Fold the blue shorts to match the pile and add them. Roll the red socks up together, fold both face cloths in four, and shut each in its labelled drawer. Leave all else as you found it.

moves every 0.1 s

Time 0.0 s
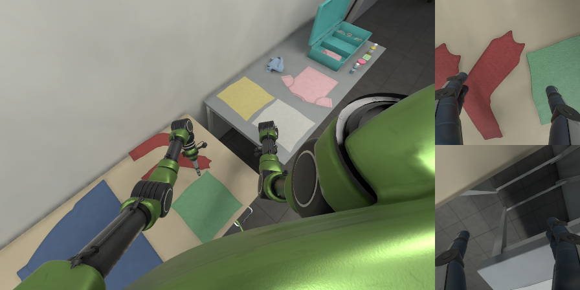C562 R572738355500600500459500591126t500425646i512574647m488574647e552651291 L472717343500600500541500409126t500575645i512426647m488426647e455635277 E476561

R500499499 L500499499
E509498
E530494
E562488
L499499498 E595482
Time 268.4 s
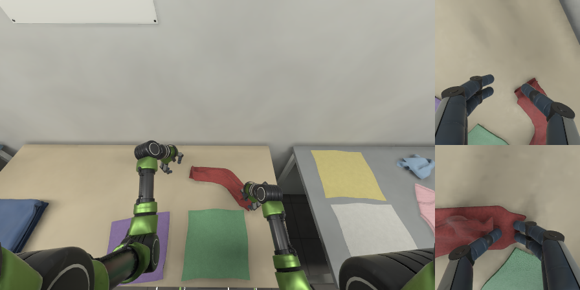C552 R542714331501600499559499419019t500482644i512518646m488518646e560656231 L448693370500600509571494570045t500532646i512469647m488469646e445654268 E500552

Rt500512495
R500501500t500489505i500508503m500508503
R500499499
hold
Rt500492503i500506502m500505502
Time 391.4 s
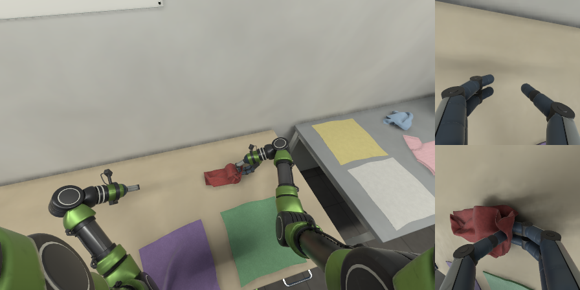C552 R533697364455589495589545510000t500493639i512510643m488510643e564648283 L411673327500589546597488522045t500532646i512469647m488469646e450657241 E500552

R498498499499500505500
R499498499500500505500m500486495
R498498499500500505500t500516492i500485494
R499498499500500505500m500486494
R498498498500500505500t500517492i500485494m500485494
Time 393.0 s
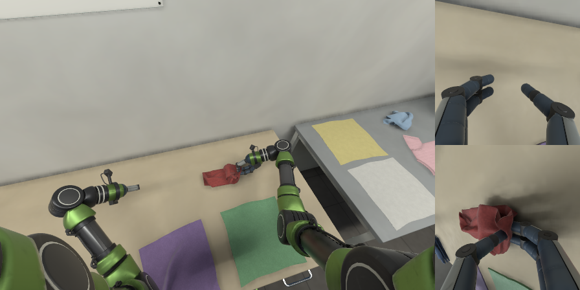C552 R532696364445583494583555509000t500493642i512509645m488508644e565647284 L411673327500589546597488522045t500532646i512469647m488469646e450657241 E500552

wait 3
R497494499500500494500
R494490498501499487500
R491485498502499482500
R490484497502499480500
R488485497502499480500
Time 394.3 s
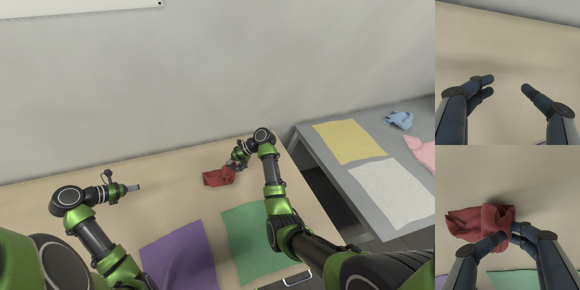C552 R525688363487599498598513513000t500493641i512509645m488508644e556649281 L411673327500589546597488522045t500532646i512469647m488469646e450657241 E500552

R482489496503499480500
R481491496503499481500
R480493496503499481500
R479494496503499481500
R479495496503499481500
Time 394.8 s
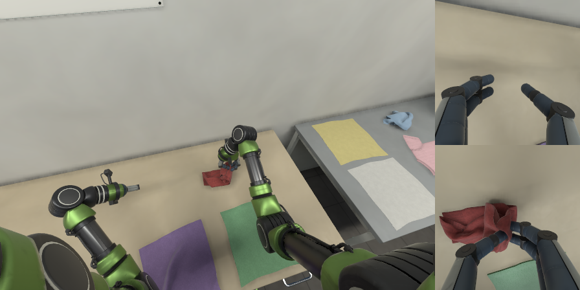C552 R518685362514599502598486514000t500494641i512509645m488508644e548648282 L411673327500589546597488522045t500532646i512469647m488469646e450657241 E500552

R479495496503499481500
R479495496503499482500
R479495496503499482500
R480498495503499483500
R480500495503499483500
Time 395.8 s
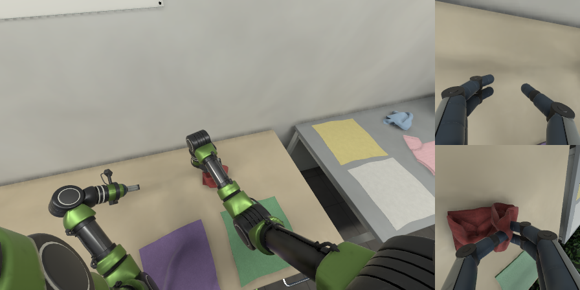C552 R503684359557582509581442514000t500494641i512509645m488508644e531642285 L411673327500589546597488522045t500532646i512469647m488469646e450657241 E500552

R480505495503499484500
R482506496503499486500
R485507496503500488500t500519489
R487507497502500490500
R489507497502500491500
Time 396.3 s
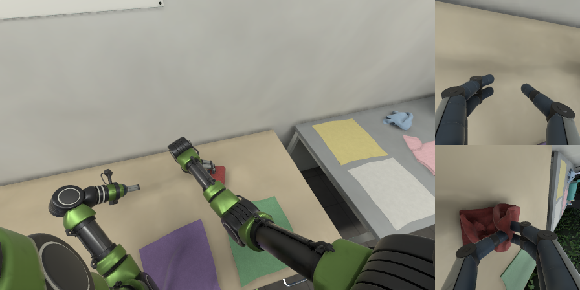C552 R496687358573567512566426512000t500494641i512509645m488508645e522637287 L411673327500589546597488522045t500532646i512469647m488469646e451657241 E500552

R489507497502500492500
R489508496502500492500
R488508496502500491500
R489507497502499491500
R492505497
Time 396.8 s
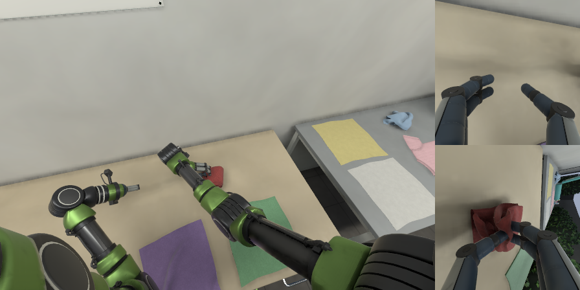C552 R491690357581557514556418510000t500495641i512509645m488508645e515632289 L411673327500589546597488522045t500532646i512469647m488469646e451657240 E500552

hold
R500501499500500499500
R501499499
hold
hold
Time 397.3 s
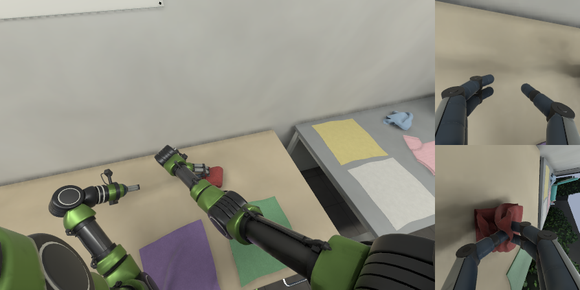C552 R490691357583555514554416510000t500495641i512509645m488508645e513630289 L411673327500589546597488522045t500532646i512469647m488469646e451657240 E500552

R498501499
R496503498
R494505498501500500500
R494505497m500482491
R495503498501500501500t500512494i500487494m500488495
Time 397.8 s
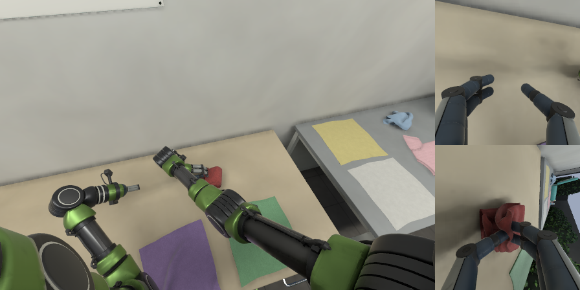C552 R488692356583554515553416510000t500495641i512509645m488508645e511629290 L411673327500589546597488522045t500532646i512469647m488469646e451657240 E500552

R497501498500500503500t500498501i500499499m500500499
R498500499t500484504i500511501m500512501
R499500499t500482504i500513501m500514501
R499500499500500501500t500484504i500513502m500513502
R499499498500500501500t500494501i500506501m500506501
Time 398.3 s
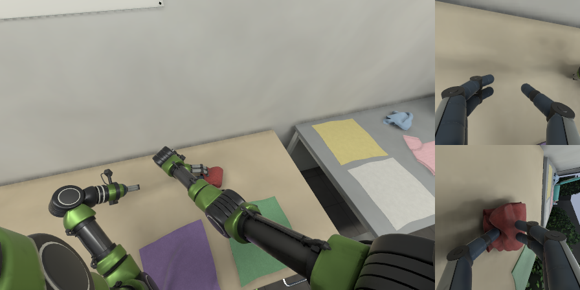C552 R487693356581556515556417510028t500477646i512522647m488522646e511628290 L411673327500589546597488522045t500532646i512469647m488469646e451657240 E500552

R499499498m500501500
R498499498500500502500
R496499498500500503500i500499500m500499500
R494498498499500504500
R492497497499500505500
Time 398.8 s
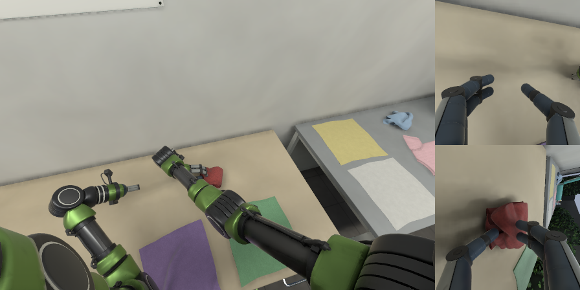C552 R485693356580559514558419510028t500477645i512522647m488522646e511629290 L411673327500589546597488522045t500532646i512469647m488469646e451657240 E500552

R491497497499500505500
R491497497499500505500
R491498497499500505500
R491498498499500506500
R491497498499500507500t500496500i500505500m500505500
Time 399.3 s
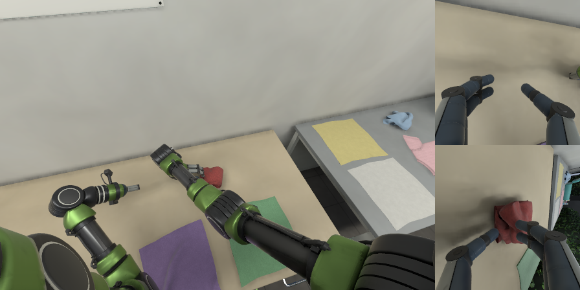C552 R481692355575565513564424511028t500476645i512522647m488522646e511629289 L411673327500589546597488522045t500532646i512469647m488469646e451657240 E500552

R494491498499500510500t500494500i500506500m500506500
R497485498498500513500
R499480498497500516500
R500477499497500518500
R501476499497500518500
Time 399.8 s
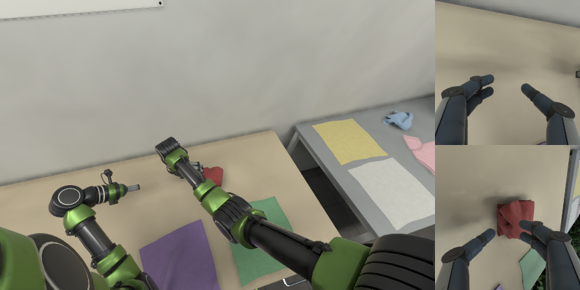C552 R479686355560579511578439514040t500471645i512528647m488528646e516634287 L411673327500589546597488522045t500532646i512469647m488469646e451657241 E500552

R503477499497500519500t500496500i500505500m500505500
R511479498499499520500t500492500i500508500m500508500
R521481497502498521500
R530482496505497522500i500505500m500505500
R533482496506497523500
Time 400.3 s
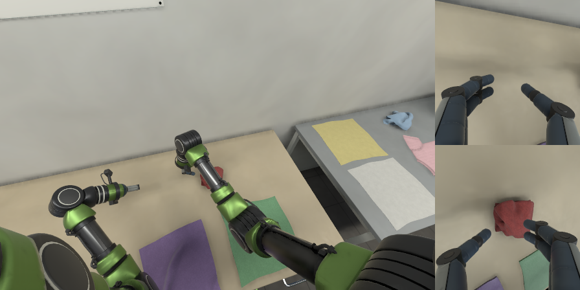C552 R484679354535593514592463515055t500463645i512535647m488535646e528642283 L411673327501589546597488522045t500532646i512469647m488469646e451657240 E500552

R534482496507497523500
R534483496506497523500
R534483496507497523500
R533484496506497522500
R524488496505498516500
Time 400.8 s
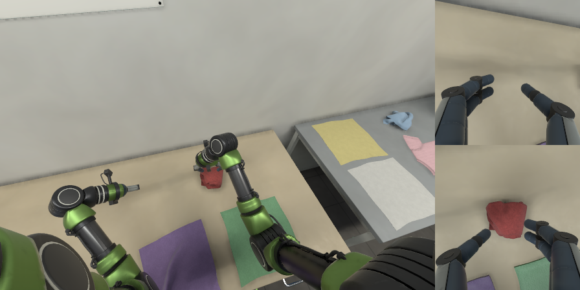C552 R496672353504597523598492517056t500463645i512536647m488536646e544651273 L411673327501589546597488522045t500532646i512469647m488469646e450657241 E500552

hold
hold
hold
hold
hold
hold
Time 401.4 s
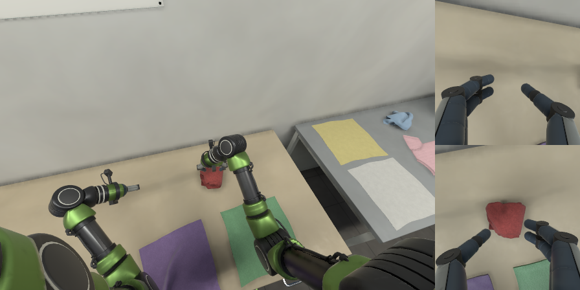C552 R498671353499597525598497518056t500463645i512536647m488536646e547652270 L411673327500589546597488522045t500532646i512469647m488469646e450657241 E500552

R501497499 L501496499
R501492499e500492501 L501491499e500492500
R501485499e500484501 L500484499e500485500
R501477499e500477501 L500478499e500477500
R501471499e499473502 L501472499e499474501
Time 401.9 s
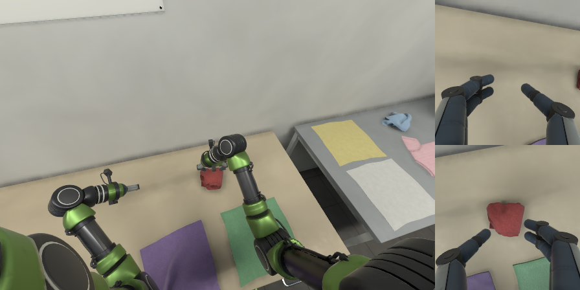C552 R498671353499597525598497518056t500463645i512536647m488536646e547652270 L411673327500589546597488522045t500532646i512469647m488469646e450657241 E500552

R501467499e499472503 L501467499e498473502
R501468499e499472503 L501467499e498473502
R501470499e499472502 L501470499e499473501
R500471499e500472501 L501471499e499473501
R500471499e499472501 L501471499e499472501
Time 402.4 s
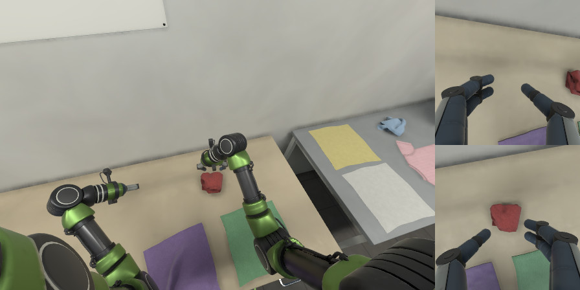C552 R498670353499597525598497518056t500463645i512536647m488536646e547651270 L411672327500589546597488522045t500532646i512469647m488469646e450656241 E500552

R500472499e500472501 L501472499e500472500
R501472499e500472501 L500472499e500472500
R501471499e500472501 L500471499e500472500
R501472499e500472501 L500472499e500472500
R501472499e500472501 L501471499e500472500
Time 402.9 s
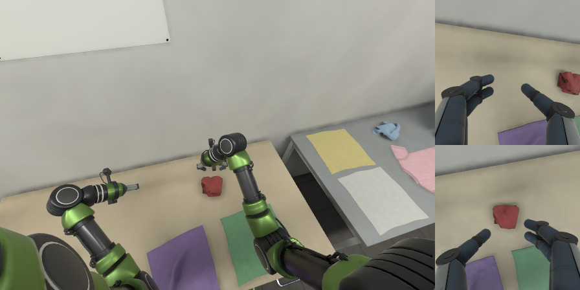C552 R498670353499597525598497518056t500463645i512536647m488536646e547652270 L411672327500589546597488522045t500532646i512469647m488469646e450657241 E500552

R501472499e500472501 L501472499e500472500
R501472499e500472501 L501472499e500472500
R501471499e500472501 L501471499e500472500
R501471499e500472501 L501471499e500472500
R501472499e500472501 L501472499e500472500
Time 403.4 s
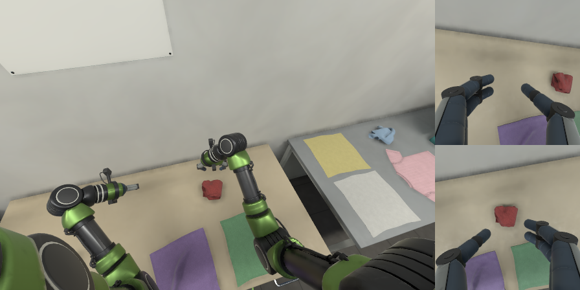C552 R498670353499597525598497518056t500463645i512536647m488536646e547652270 L411672327500589546597488522045t500532646i512469647m488469646e450657241 E500552

R501472499e500472501 L501472499e500472500
R500474499e500472500 L501473499e500472500
R500477499e500472499 L501476499e501472499
R501482499e501477498 L501482499e501476499
Re501485499 L501489499e501484499
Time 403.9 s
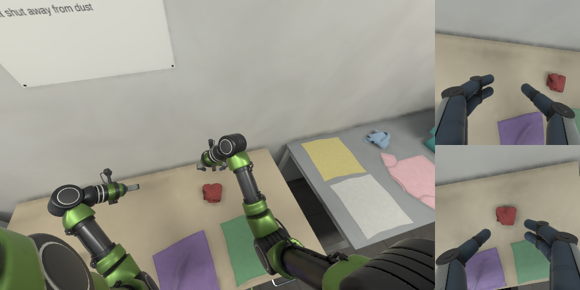C552 R498671353499597525598497518056t500463645i512536647m488536646e547652270 L411673327500589546597488522045t500532646i512469647m488469646e450657241 E500552

R501494498
hold
hold
hold
R501499499
B497497502
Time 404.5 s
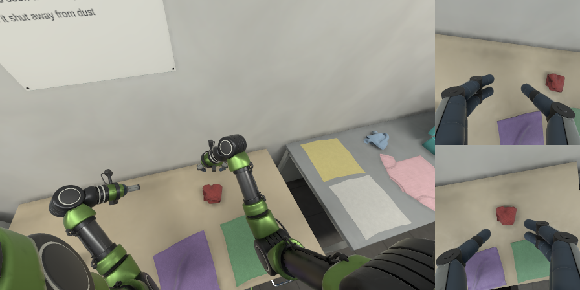C552 R498672353499597525598497518056t500463645i512536647m488536646e547652270 L411674327500589546597488522045t500532646i512469647m488469646e450657240 E500552

B492490506
B485481510
B479473514
L505496495 B473466519
B469460523
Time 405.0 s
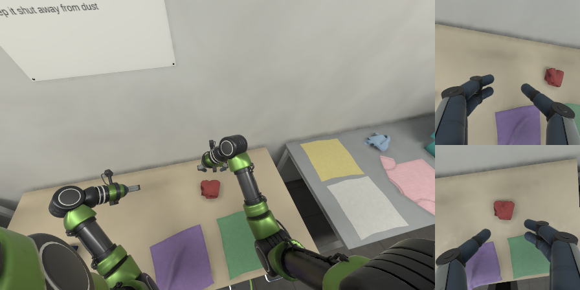C552 R499672352499597525598497518056t500463645i512536647m488536646e549652268 L412674326501589546597488522045t500532646i512469647m488469646e452657239 E500552

B465454525
B462450527
B460448529
B459447530
B460447529
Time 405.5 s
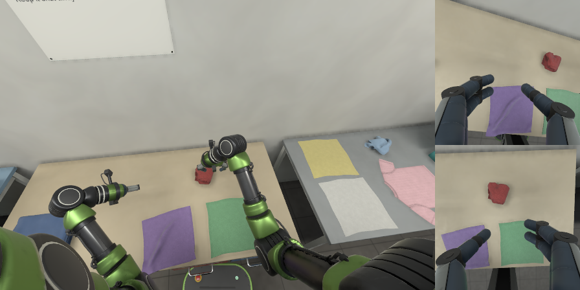C552 R498672353499597525598497518056t500463645i512536647m488536646e547652269 L411673327500589546597488522045t500532646i512469647m488469646e451657240 E500552

B461449528
B463452527
B466456525
B471462521
B476469517
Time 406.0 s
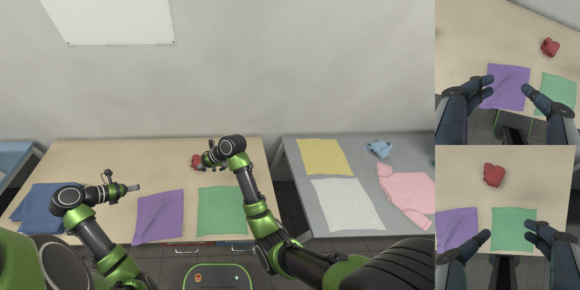C552 R498671354499597525598497518056t500463645i512536647m488536646e546652271 L410673328500589546597488522045t500532646i512469647m488469646e449657242 E500552

B481476513
B487485509
B494493504
hold
hold
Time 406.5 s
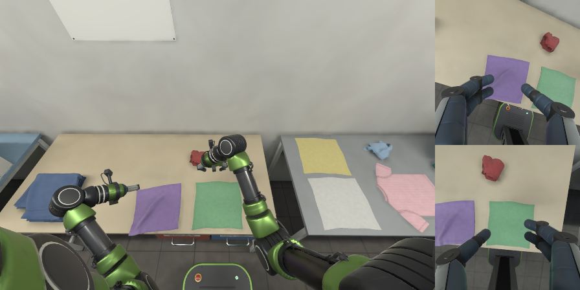C552 R498671354498597525598497518056t500463645i512536647m488536646e546652271 L411673328500589546597488522045t500532646i512469647m488469646e449657242 E500552

hold
hold
hold
hold
hold
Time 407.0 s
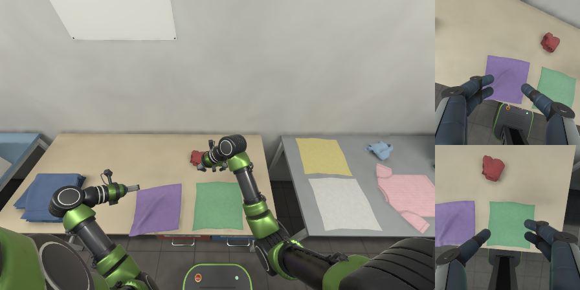C552 R498672353499597525598497518056t500463645i512536647m488536646e547652269 L411673327500589546597488522045t500532646i512469647m488469646e450657240 E500552

hold
hold
R507509503502496496500 L507512508499506503500t500505500i500495500m500495500
R514519506504492493500 L514524516497513506500
R520527508505488490500 L520533522496518509500
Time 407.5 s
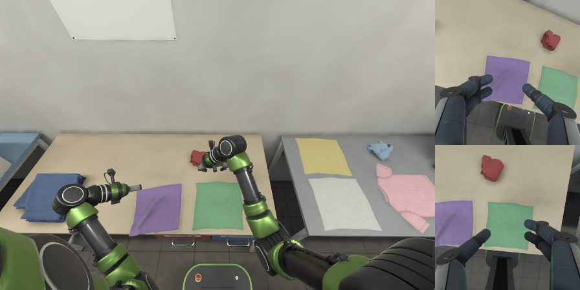C552 R500674354501596526598493521056t500463645i512536647m488536646e548652269 L413676329501589545598491517052t500535646i512466647m488466646e450657241 E500552

R522530509504486489500 L524536524495520510500
R522530509504485489500 L526536523496521510500
R522530508504485489500 L527535522496521510500
R521529506503484489500 L528534519496521509500
R520529504502484490500 L529532517497522509500
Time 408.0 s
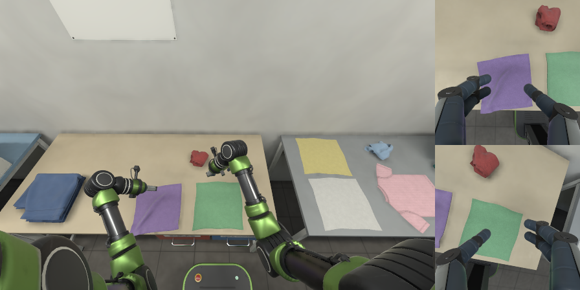C552 R507685357509594532590479537056t500463645i512536647m488536646e549653268 L421690338500592539600503492055t500536646i512465647m488465646e447657245 E500552

R519528502502484490500 L530531515497522509500
R519529501501484491500 L531530513497522508500
R519529500501483491500 L532529511497522508500
R519529499500483492500 L532528509497522508500
R518528497499483492500 L532528508497522508500
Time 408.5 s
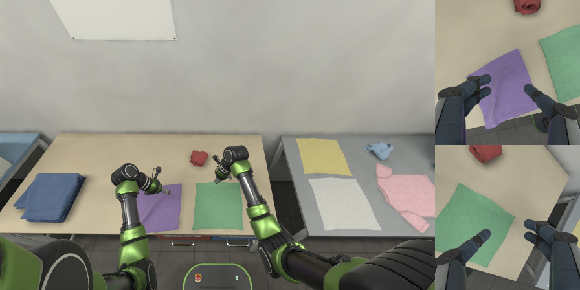C552 R516698359513592537574466558056t500463645i512536647m488536646e550653268 L434704344500594534590515460055t500537646i512465647m488465646e446657250 E500552

R517528495498482493500 L532527507497522508500
R516528493498482493500 L533526504497522507500
R516528492498482494500 L533525502498522507500
R515528491497482494500 L533524501498522507500
R515527490496482495500 L533523500498522507500
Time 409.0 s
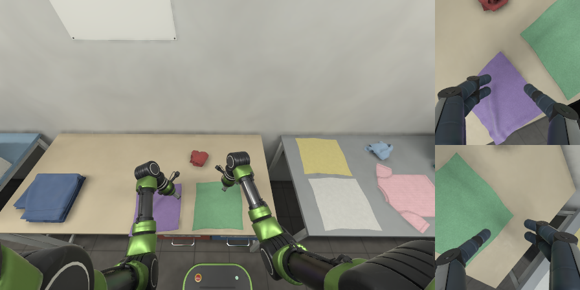C552 R522710357512592538554462575056t500463645i512536647m488536646e551654266 L447715346500595531572522434055t500536646i512465647m488465646e446656255 E500552

R514527489496482496500 L533523498497522506500
R514527487495482496500 L532522497497523506500
R513527486495483496500 L531521495497523506500
R513526484494483497500 L531521493497523506500
R512525482494483498500 L531520492497522506500
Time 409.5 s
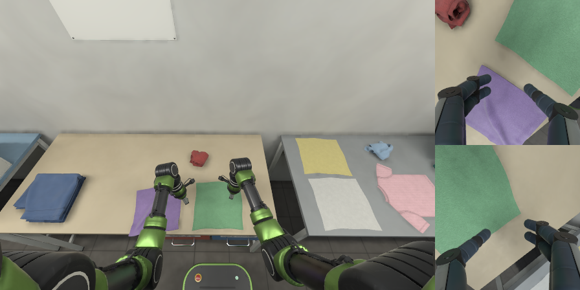C552 R527720353509593535534465587056t500463645i512536647m488536646e552654266 L458723345500596527549524416055t500536646i512465647m488465646e449656259 E500552

R512525481493482498500 L530519491497522506500
R511525480493482499500 L530518490497522506500
R512524479492482499500 L529518489497523505500
R511524477492483500500 L528518488497523505500
R511522478492484500500 L526516488497522505500
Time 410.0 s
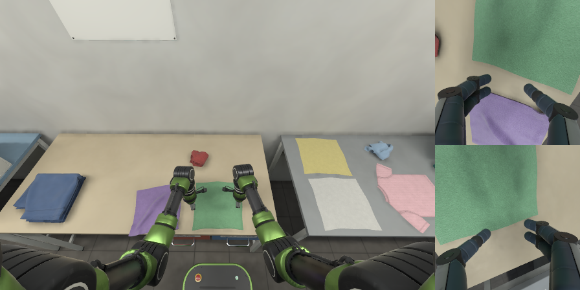C552 R532731344502597526509474596056t500463645i512536647m488536646e553654265 L471732342500597523515523404055t500537646i512465647m488465646e452655263 E500552

R507515483494489500500 L519511490497516504500
R504508490 L511506494
hold
hold
hold
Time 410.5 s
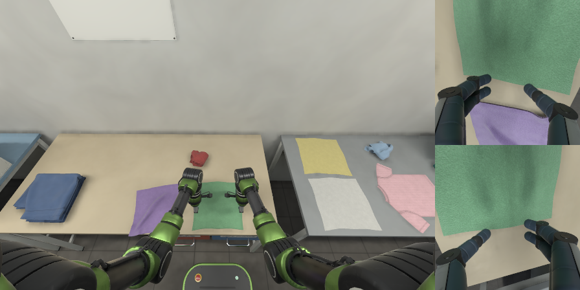C552 R533735340500598521499479598056t500463645i512536647m488536646e553654264 L476735339500598520501520402055t500536646i512465647m488465646e454654265 E500552

hold
hold
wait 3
R499507501495500500500 L502507502495500500500
R497515503489500500500 L503515504490500500500
R496521505485500500500 L504521506486500500500
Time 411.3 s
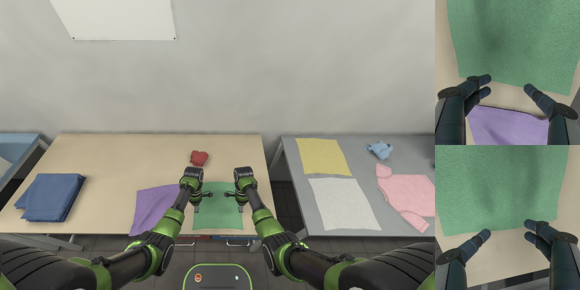C552 R533738341500599514499486599056t500463645i512536647m488536646e552653269 L477738341500599514501514401055t500537646i512465647m488465646e455653269 E500552

R495522505484500500500 L504523507485501500500
R497520503488500500500 L503520504488501500500
R498516500 L502516501
R500514498 L501513498
R500512497 L501512497
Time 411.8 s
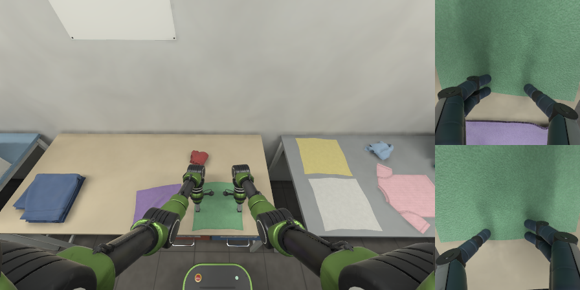C552 R532746341500600501499499600056t500463645i512536647m488536646e549647283 L478746341500600501500501400055t500537646i512465647m488465646e459646284 E500552

R500508497 L500509498
R500505499 L500505499
hold
R500500500
hold
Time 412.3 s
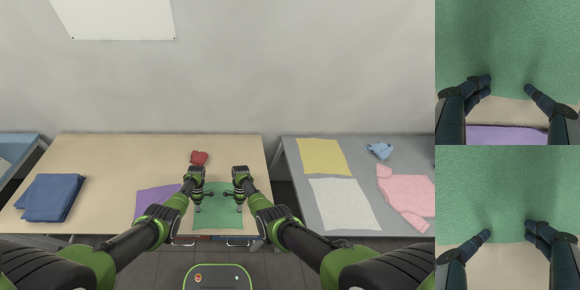C552 R532748341500600501499499600056t500463645i512536647m488536646e548645286 L478748341500600501500501400055t500537646i512465647m488465646e460645287 E500552

hold
Lt500501500
hold
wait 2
L500499498
hold
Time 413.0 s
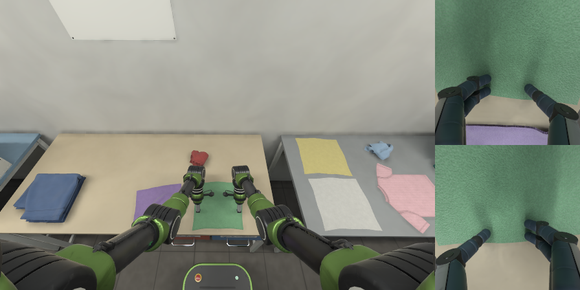C552 R532748341500600501499499600056t500463645i512536647m488536646e548645286 L478748341500600502500502400056t500537646i512465647m488465646e460645287 E500552

hold
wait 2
R500500499 L500500499t500500499
R499501499 L500501499
R499502499
R500502498 L500501499
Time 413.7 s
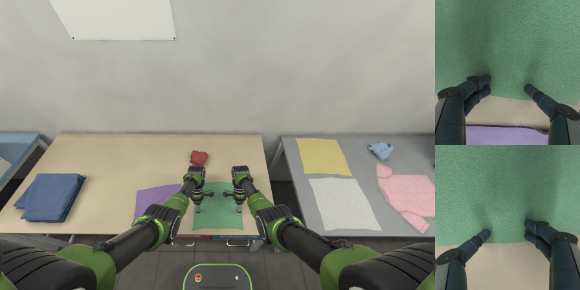C552 R532748341500600501499499600056t500463645i512536647m488536646e548645287 L478748341500600502500502400056t500537645i512465647m488465646e460645287 E500552

R500502498
Lt500500501m500499500
R500501499 L499501499i500499499
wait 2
Rt500504501i500496500m500496501 L500501499t500496500i500504500m500504500
Rt500506499i500495499m500495499 Lt500494499
Rt500519496i500486498m500486498 Lt500481496i500514498m500514498
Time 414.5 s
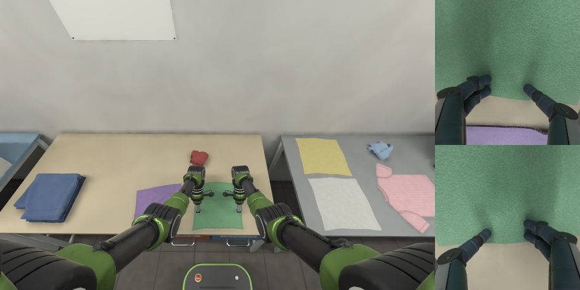C552 R532748341500600501499499600052t500465645i512534647m488534647e548645288 L478748341500600501500501400051t500535645i512466646m488466646e460645288 E500552

Rt500530490i500477494m500477494 Lt500471491i500522495m500523495
R500501499t500528490i500477494m500477494 L500501499t500472490i500523494m500524494
Rt500518493i500482495m500482495 Lt500482493i500518495m500518495
R500500498t500505501i500492500m500492500 L500500499t500495500i500509499m500508499
R500500498t500498504i500499502m500499502 L500500499t500502504i500502502m500501502
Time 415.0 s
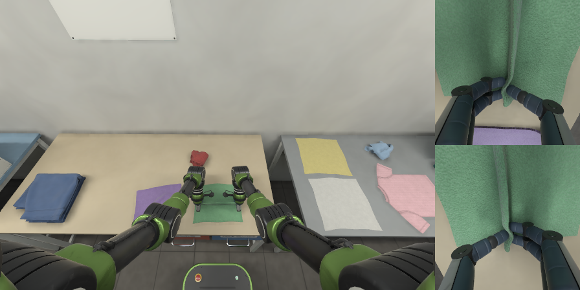C552 R532749341500600501499499600001t500493638i512511642m488511642e548645287 L478749341500600501500501400001t500507638i512488642m488489642e460645287 E500552

R500501499t500496504i500501502m500501502 Lt500504505i500499502m500499502
R500502499t500496504i500501502m500501502 L500501499t500505504i500499502m500498502
Rt500495504i500502502m500502502 Lt500505503i500498502
Rt500496503i500503502 Lm500497502
Lt500503502i500497502
